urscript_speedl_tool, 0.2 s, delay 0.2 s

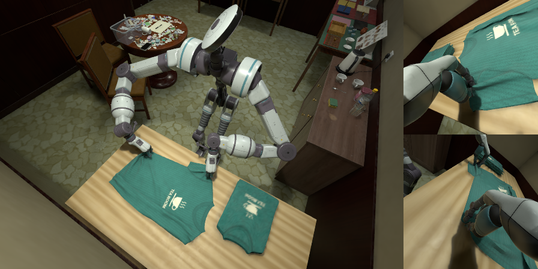R -338 1193 642, 0 100 1, 86 1 -50, 0, tips 22 52 151, 39 66 153, 6 69 152. L 103 1192 501, 1 100 0, -4 0 100, 0, tips 23 -50 151, 32 -69 154, 6 -65 151. Base. Camera 2012, 4 83 56, 100 -5 0

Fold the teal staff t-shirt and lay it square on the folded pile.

speedl(in_tool([0.000, 0.000, 0.000, 0.00, 0.00, 0.00]), a=5) # right
rq_move(255) # right
set_thumb([0.000, 0.000, 0.000]) # right
set_index([0.002, -0.011, -0.002]) # right
set_middle([0.002, -0.006, 0.001]) # right
speedl(in_tool([0.000, 0.000, 0.000, 0.00, 0.00, 0.00]), a=5) # left
rq_move(255) # left
set_thumb([-0.003, -0.007, -0.002]) # left
set_index([-0.003, -0.001, 0.007]) # left
set_middle([0.000, 0.000, 0.000]) # left
set_base([0.000, 0.000, 0.00])
